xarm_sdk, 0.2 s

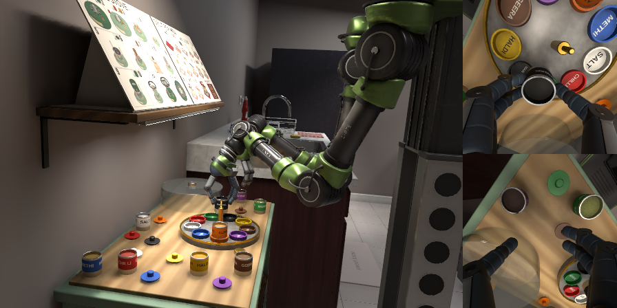R 472 -287 122, 0 1 -100, -76 65 1, 64, tips 0 -41 145, 12 40 146, -12 40 147. L 499 -64 106, 0 0 -100, 83 55 0, 38, tips 0 28 145, 12 -28 147, -12 -28 147. Base. Camera 294 1088 477, 15 -97 -18, -99 -16 5
right.set_servo_cartesian([471.7, -286.8, 121.6, 179.6, 0.4, -130.8])
right.set_gripper_position(430)
right.move_thumb(0.0, -40.9, 145.2)
right.move_index(11.5, 39.7, 146.2)
right.move_middle(-11.5, 40.1, 146.5)
left.set_servo_cartesian([498.9, -64.3, 105.6, 179.7, 0.0, 123.7])
left.set_gripper_position(259)
left.move_thumb(0.0, 27.8, 145.0)
left.move_index(11.5, -27.6, 146.6)
left.move_middle(-11.5, -27.8, 146.5)
base.move(0.0, 0.0, 0.0)

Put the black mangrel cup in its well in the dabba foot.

right.set_servo_cartesian([468.3, -328.1, 120.7, 180.1, 0.1, -130.8])
right.set_gripper_position(433)
right.move_thumb(0.0, -41.2, 145.2)
right.move_index(11.5, 40.0, 146.2)
right.move_middle(-11.5, 40.5, 146.6)
left.set_servo_cartesian([472.7, -95.8, 95.0, 180.0, 0.1, 123.6])
left.set_gripper_position(159)
left.move_thumb(0.0, 18.1, 142.7)
left.move_index(11.5, -18.7, 144.7)
left.move_middle(-11.5, -18.9, 144.6)
base.move(0.2, 0.0, 0.0)
